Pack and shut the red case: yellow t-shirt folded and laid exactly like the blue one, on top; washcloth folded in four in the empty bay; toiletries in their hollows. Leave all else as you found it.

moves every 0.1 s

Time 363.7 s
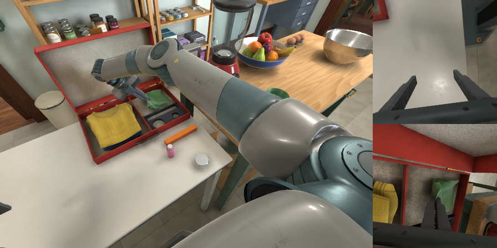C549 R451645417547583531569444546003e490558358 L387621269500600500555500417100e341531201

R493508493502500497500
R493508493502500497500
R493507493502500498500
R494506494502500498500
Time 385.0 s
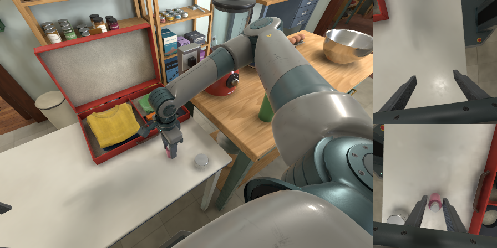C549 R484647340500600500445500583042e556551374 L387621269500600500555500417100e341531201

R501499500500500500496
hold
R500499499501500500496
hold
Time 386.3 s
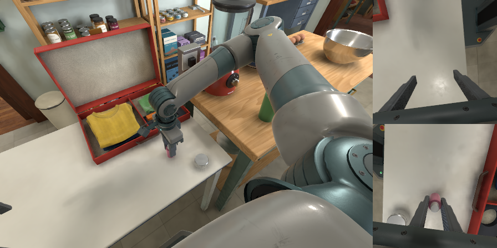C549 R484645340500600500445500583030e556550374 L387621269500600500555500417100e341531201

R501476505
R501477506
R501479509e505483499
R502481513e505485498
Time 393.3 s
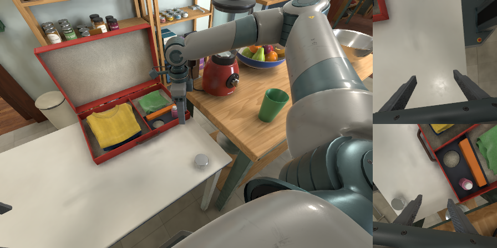C549 R497627369507599491510508599071e575538370 L387621269500600500555500417100e341532201

R517504461498523496500e507502498
R517505461498523495500e509501498
R517506463498522495500
R516506465498522495503
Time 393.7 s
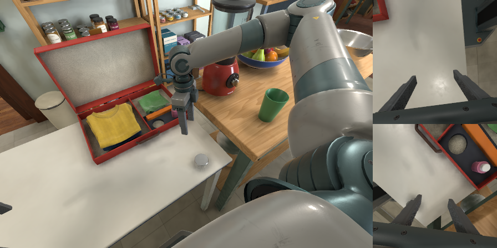C549 R502628357509599488535508593074e578538370 L387621269500600500555500417100e341531201

R515506467498521495500
R514507469499520495500
R514509470499519495500
R513510472499519495500
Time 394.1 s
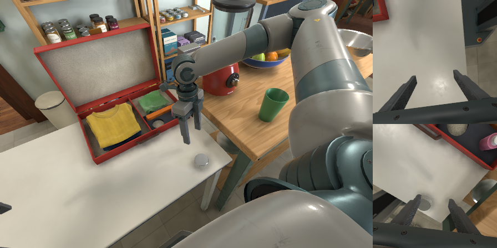C549 R507631348511598484555507583074e579539369 L387621269500600500555500417100e341531201

R513512473499519495500
R512513474500519495503
R512515475500518495500e498507501
R512515477500518495500e498507501
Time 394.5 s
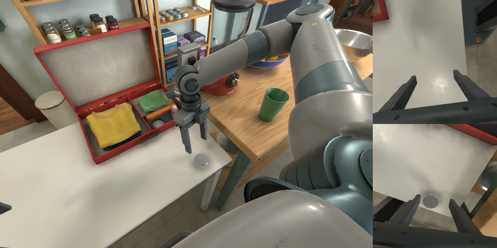C549 R510635340513597482571503570077e580541369 L387621269500600500555500417100e341531201

R511516478499518495500e498509501
R510516479499518495500e498511501
R508512485499513497500e499509500
hold
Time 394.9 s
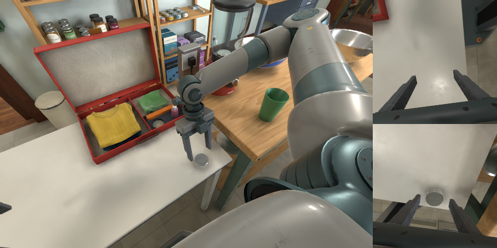C549 R513640334514597479583500556077e580544369 L387621269500600500555500417100e341531201

R502502496
R501500498500501500500
hold
hold
R501504498500500500497
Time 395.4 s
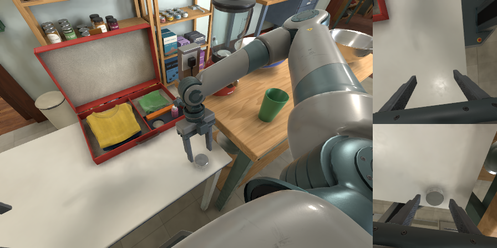C549 R513640334514597478583500555077e580545369 L387621269500600500555500417100e341531201

R502508497500500500495
R503512496
R504512496
R504513496
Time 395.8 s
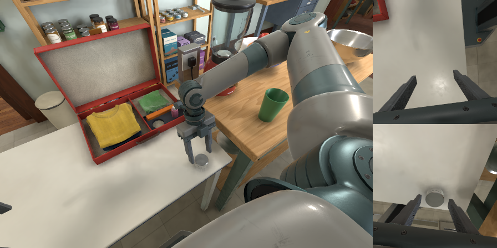C549 R514644333514597478583500555072e580547370 L387621269500600500555500417100e341531201

R504513495500500500495
R504513495
R503512496
R502509496
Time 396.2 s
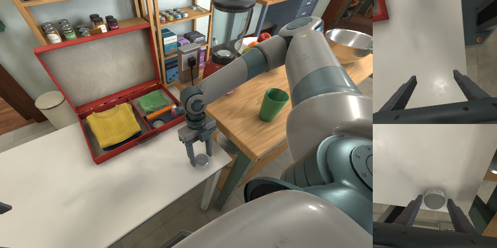C549 R515647332514596478583500555067e580549370 L387621269500600500555500417100e341531201

hold
hold
R501500499501500500493
hold
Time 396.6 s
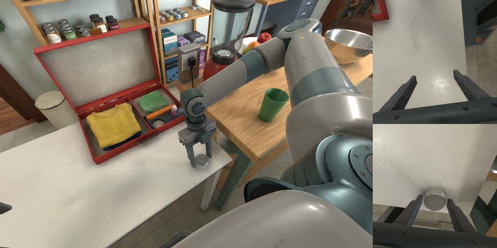C549 R515649331514597478583500555060e579550370 L387621269500600500555500417100e341531201

R501499500500500500493
hold
R501499500500500500493
hold
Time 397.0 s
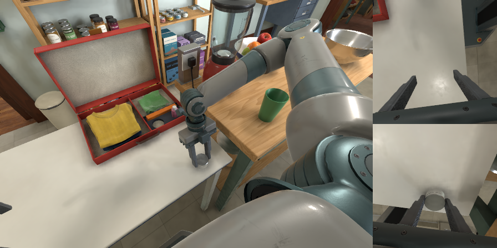C549 R515649331514597478583500555053e580550370 L387621269500600500555500417100e341531201

hold
hold
R500492500
R499485500
R497480502
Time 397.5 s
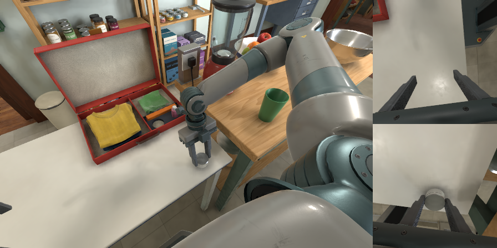C549 R515647331514597479583500555053e580549370 L387621269500600500555500417100e341531201

R495479503
R494480504e497487501
R493481506e495488501
R490482510e493486502
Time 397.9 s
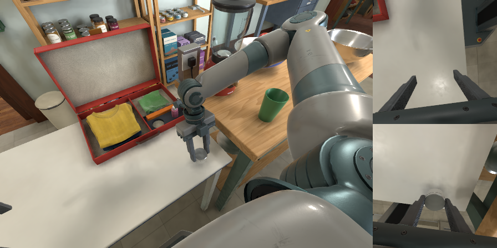C549 R513641333514597479583500555053e580545370 L387621269500600500555500417100e341531201

R486483514
R480483520
R475484525
R470485530
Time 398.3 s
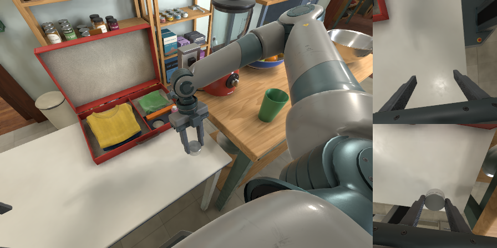C549 R507636340515597478583500555053e576542371 L387621269500600500555500417100e341531201

R467487534
R465489535
R465492535e468495506
R465495535e466495505
